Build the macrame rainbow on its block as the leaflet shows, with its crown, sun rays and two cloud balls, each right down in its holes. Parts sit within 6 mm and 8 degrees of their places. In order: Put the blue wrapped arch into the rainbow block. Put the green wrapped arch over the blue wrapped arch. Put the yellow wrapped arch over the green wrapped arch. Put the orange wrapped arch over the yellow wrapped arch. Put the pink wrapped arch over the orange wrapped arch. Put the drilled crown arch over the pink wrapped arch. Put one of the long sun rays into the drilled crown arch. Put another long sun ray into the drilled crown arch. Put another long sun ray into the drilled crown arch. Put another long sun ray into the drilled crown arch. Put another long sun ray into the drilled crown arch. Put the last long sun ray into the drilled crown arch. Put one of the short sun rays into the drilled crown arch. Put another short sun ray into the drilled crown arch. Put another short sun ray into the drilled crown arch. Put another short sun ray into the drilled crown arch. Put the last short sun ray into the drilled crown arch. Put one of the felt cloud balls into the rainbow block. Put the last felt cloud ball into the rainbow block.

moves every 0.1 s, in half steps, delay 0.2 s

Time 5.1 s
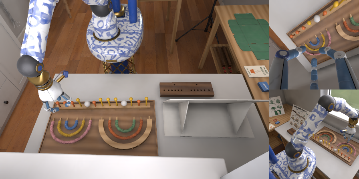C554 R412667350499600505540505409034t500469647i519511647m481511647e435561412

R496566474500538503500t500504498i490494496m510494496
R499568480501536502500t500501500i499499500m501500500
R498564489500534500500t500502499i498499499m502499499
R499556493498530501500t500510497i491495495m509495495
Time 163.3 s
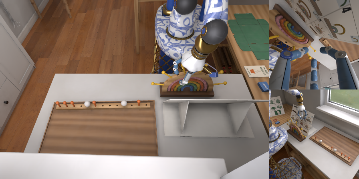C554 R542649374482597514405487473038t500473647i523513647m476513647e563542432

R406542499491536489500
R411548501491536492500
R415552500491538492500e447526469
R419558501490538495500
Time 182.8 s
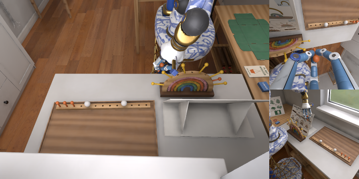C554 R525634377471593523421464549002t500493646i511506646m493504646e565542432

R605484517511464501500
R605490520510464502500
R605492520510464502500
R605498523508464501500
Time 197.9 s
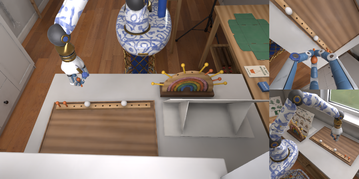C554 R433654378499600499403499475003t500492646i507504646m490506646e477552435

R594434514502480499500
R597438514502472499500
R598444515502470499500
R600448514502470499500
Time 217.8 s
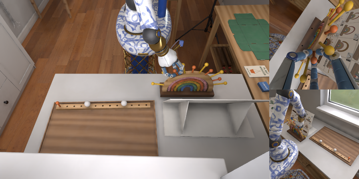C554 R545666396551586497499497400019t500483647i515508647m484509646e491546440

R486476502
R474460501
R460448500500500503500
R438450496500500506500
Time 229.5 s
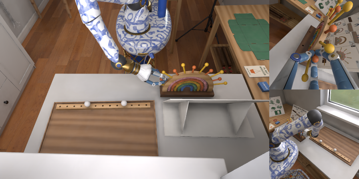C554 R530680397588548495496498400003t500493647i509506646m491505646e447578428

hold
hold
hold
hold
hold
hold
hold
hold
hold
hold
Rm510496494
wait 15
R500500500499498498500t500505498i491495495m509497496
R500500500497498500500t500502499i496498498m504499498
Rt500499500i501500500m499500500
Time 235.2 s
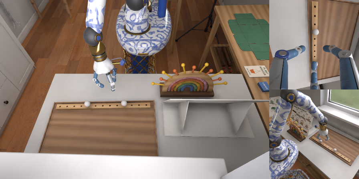C554 R461669382509598482448489415057t500464647i532518647m468518646e478546443

R435538477507520536500
R439546479506520537500
R445552482506520537500
R456554486505518533500
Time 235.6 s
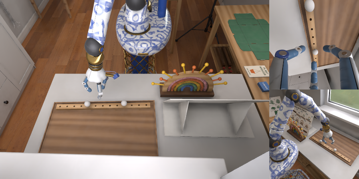C554 R446676377482598488440480423057t500464647i532518647m468518646e486553431

R465552491504514529500
R475544495504510520500
R486532499502504511500
R494518500
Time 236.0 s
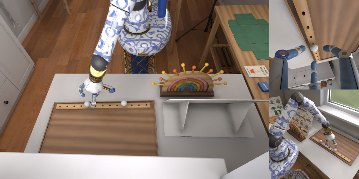C554 R436687375461592495436469429057t500464647i532518647m468518646e497566417

R498508501500500503500
hold
hold
R490512501t500503500i497499500m502499500
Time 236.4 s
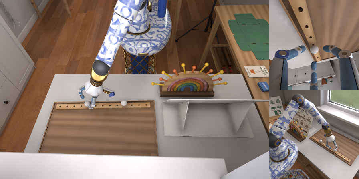C554 R435690375458591496436467430057t500464647i532518647m468518646e501571413

R483526502t500505500i496497500m504498500
R482532500t500505500i496497500m504498500
R483528499t500505500i496497500m504498500
R489520499t500505500i495498500m504498500
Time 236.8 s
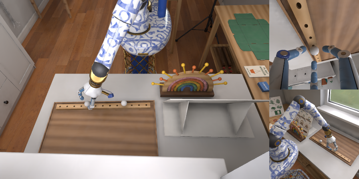C554 R432694375458591496436468430051t500467647i529517647m471517646e499573411

R493512501t500505500i495498500m504498500
Rt500505500i495498500m504498500
Rt500505500i496497500m504498500
R500500500t500505500i496497500m504498500
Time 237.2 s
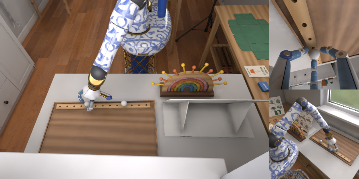C554 R430698375458591496436468430039t500474647i524514647m475514646e496577409

Rt500505500i496497500m504498500
Rt500505500i495497500m504498500
R500498500t500503500i498499500m504498500
R500488500t500504498i495497497m505497498
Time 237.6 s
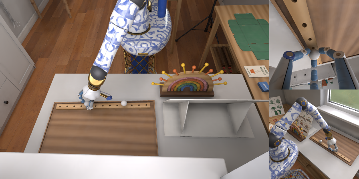C554 R430698375458591496436467430029t500480647i520511647m479512647e496577409

R500472500t500508496i490494494m510494495
R504450505t500511494i485492492m514492492
R511430509i486493493m513492493
R528422526
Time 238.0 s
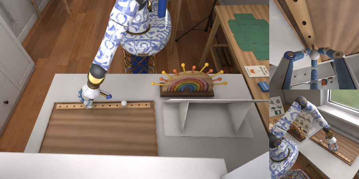C554 R430694375458591496436467430026t500481646i519510646m480511646e497575410

R547424544t500509496
R563434554
R572444559
R581452559
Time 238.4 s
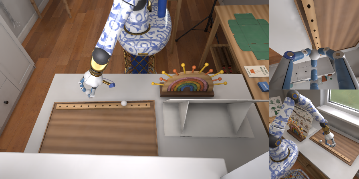C554 R438678381458591495437467430025t500481646i518510646m480511646e503562420

R585458561
R591464559
R594470556503500500500
R595474555503494500500
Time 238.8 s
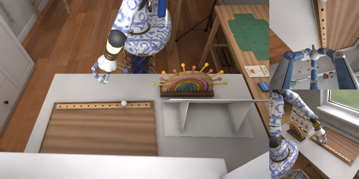C554 R455667394458591495437467430025t500481646i518510646m480511646e515551435

R597478551503488500500
R600482548503484500500
R603486545503482500500
R605488541502482499500
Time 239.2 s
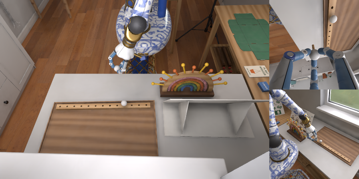C554 R475662405458591493441467426025t500481646i518510646m480511646e526544454

R607492537500482500500
R608496533500480500500
R610500529503480500500
R612504522502480499500
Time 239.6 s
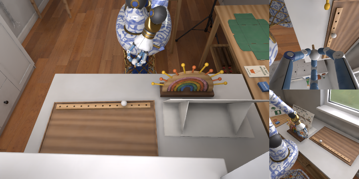C554 R497660413459590487452467419025t500481646i518510646m480511646e530541471

R612508516502480499500
R612512513502480499500
R613516508502480499500
R612520501500480497500
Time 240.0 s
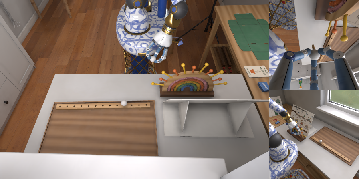C554 R520661417461590482465467412025t500481646i518510646m480511646e534542480

R611524496500480497500
R610530492500480497500i487493494m514494494
R607534486502480499500
R605538480502478499500e560548493
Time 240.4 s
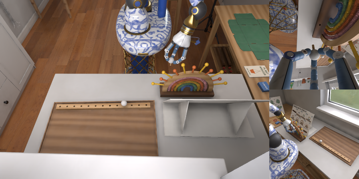C554 R544665417464590476478467408025t500481646i518510646m480511646e544548483

R602542474500478497500
R598548470500480497500
R592554468500480497500
R576560468500480497500
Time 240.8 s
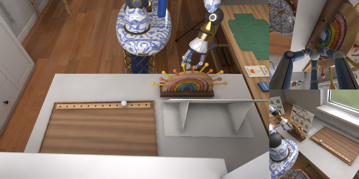C554 R566674412468590472492468406025t500481646i518510646m481512646e557558481

R557560471499482498500
R532550482
R513536494500494497500
R503520497
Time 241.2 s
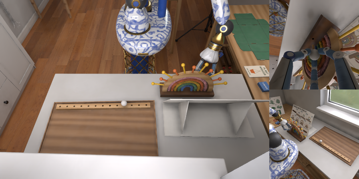C554 R580685406471590468503468405025t500481646i518510646m481512646e567570476

Ri486494494m513492493
hold
hold
hold
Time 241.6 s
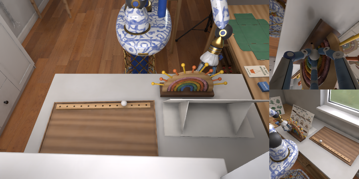C554 R581689405473591468505468405025t500481646i518510646m481511646e569573474

R497502500
R494506500
R492508499
R493508498
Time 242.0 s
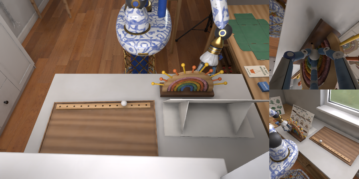C554 R580689405473591468505468405025t500481646i518511646m481511646e569573474

R496508498
R497510500
R500512500
R500512500
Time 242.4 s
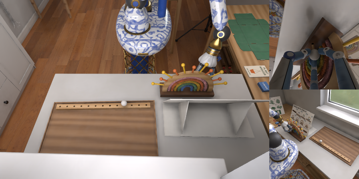C554 R579691405473591468505468405025t500481646i518511646m481511646e569574473

R500510500
R500510500
R500512500
R500512500
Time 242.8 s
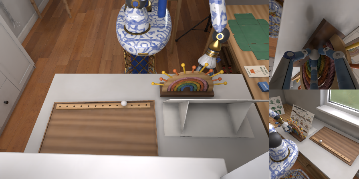C554 R579694405473591468505468405025t500481646i518511646m481511646e570576473

R500510500
R500510500
R500512500
R500510500
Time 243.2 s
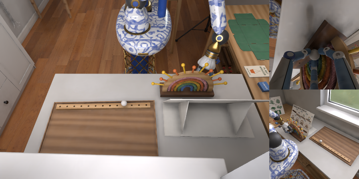C554 R579696405473591468505468405025t500481646i518511646m481511646e571578472

R500506500
Ri487493494m514494494
hold
R500500500
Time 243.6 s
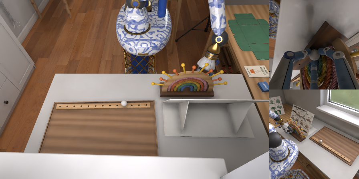C554 R579698405473591468505468405025t500482646i518511646m480511646e572579472

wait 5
Rt500505498i492496497m508496497
R498500501500498500500t500501500i499500500m501500500
Rt500499500i501500500m499500500
Rt500498500i501500500m499501500
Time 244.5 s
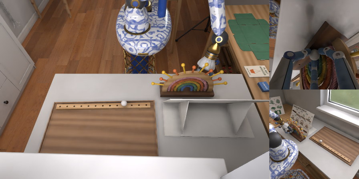C554 R579698405473591468505468406027t500481646i519511646m480512646e572579472

Rt500498500i502501500m499501500
Rt500497500m498501500
R501496502t500490500i507504500m493504500
R503492503t500486500i510506500m489506500
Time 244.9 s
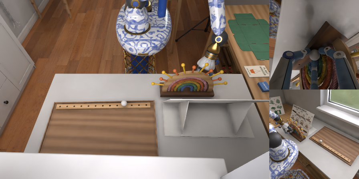C554 R579698405473591467505468406031t500479646i520512647m478513646e572579472

R504484505t500488500i509505500m491504500
R505472509m496502500
R506450519500506500500
R501430528500514500500
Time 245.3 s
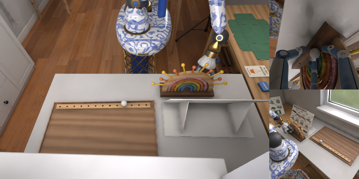C554 R580696406473591468505468406054t500465646i530517647m469518646e571578473

R483416536500520500500
R463408540500526500500
R446408536501530502500
R437412531500530503500
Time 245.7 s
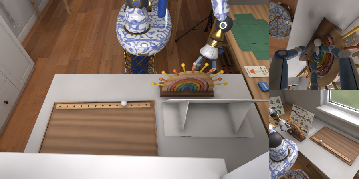C554 R578680412471591470495468406056t500464646i531518647m469519646e566568479

R426418522500530503500
R417424514501530502500
R408434501501530502500
R401444490501530504500
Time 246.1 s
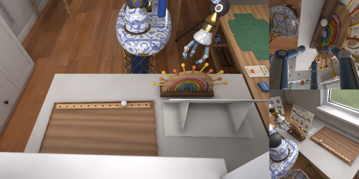C554 R564662419465591477475467409056t500464646i531518647m469519646e553554485

R397458476501532504500
R395472464500532503500e473484478
R396488453500530503500
R400500446500530503500
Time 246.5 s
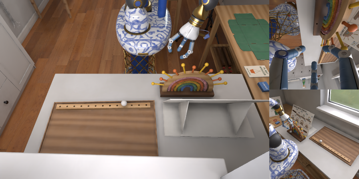C554 R541651415461591487454468417056t500464646i531518647m469519646e538544482

R402512439500528503500
R405522434498528501500
R413532430498528501500
R417538429498528501500
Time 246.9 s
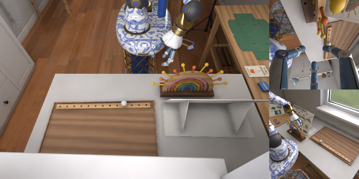C554 R522652405458591495440468427056t500464646i531518647m469519646e539545474

R421546428498528501500
R424552431499528498500
R428560430499528498500
R431564433497528500500
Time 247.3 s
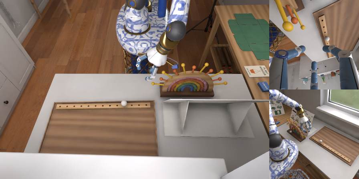C554 R505661391458590504426468442056t500464646i531518647m469519646e544553454

R434570436497528500500
R439576442497528500500
R446578457499526498500
R457572471499522498500
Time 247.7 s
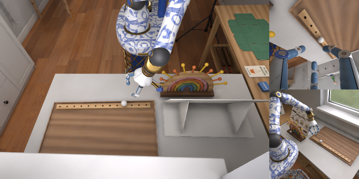C554 R489677376460590514414468461056t500464646i531518647m469519646e541572427

R470554487497514500500
R482536497
R491518502
hold
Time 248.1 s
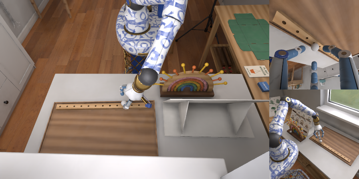C554 R483688372461590519410467471056t500464646i531518647m469519646e537581418

hold
hold
R496512501t500504500i496498500m504498500
R487526503
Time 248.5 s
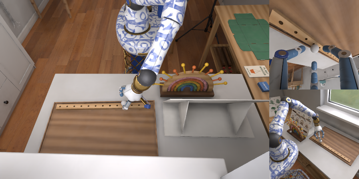C554 R482690373462591518410467471056t500464646i531518647m469519646e536582417

R486532505t500504500i496498500m504498500
R487528506t500504500i496498500m503498500
R490520504t500504500i496497500m503498500
R494512502t500504500i496497500m503498500
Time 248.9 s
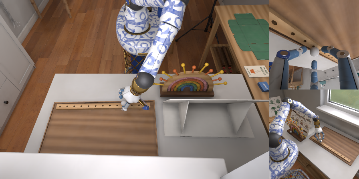C554 R480695373462591518410468471047t500468646i527516647m472516646e536585416

Rt500504500i496498500m503498500
Rt500504500i496498500m503498500
Rt500504500i496498500m503498500
Rt500504500i496498500m503498500
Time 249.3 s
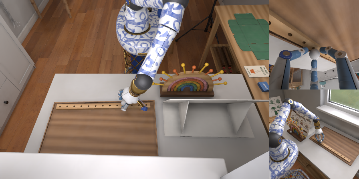C554 R479697374461591518410467471037t500474646i522513647m476514646e535586414

Rt500504500i496498500m503498500
R500498500t500504500i496497500m503498500
R500488500t500504501i499500500m504498501
R500472500t500502499i496498498m503498499
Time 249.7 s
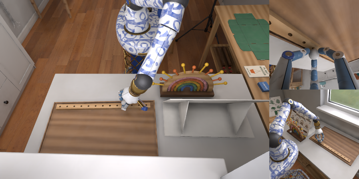C554 R479697374462591518410467471029t500478646i518511647m479512646e535586414

R501448504500494500500t500505497i490495495m508495496
R506428513500486500500t500508495i487492493m511493493e513446539
R517416535500476500500t500507497i490494495m509495495
R529418557501468502500t500508497i489494495m510495495
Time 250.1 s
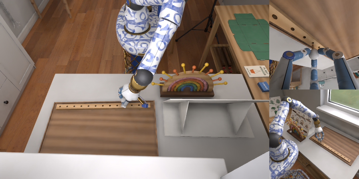C554 R479689374461591516411468468026t500479646i517510646m480511646e535582417

R540428574501464502500t500509496i488494494m511494495
R550438581501464502500i487493494m512493495
R558448585501462502500
R564458585501462502500
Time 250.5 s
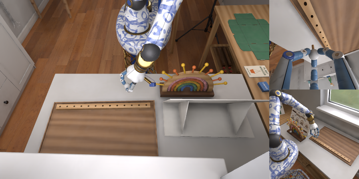C554 R486673386459591506421467448025t500480646i517510646m480511646e539564434

R571468584503462500500
R577476582503464500500
R584488575501464502500
R592498566501462502500
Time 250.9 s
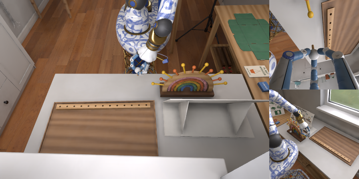C554 R500665404459591494438468428025t500480646i517510646m480511646e540549459

R600512551501462502500
R602526535501462502500
R603540514501462502500
R598550494502462499500
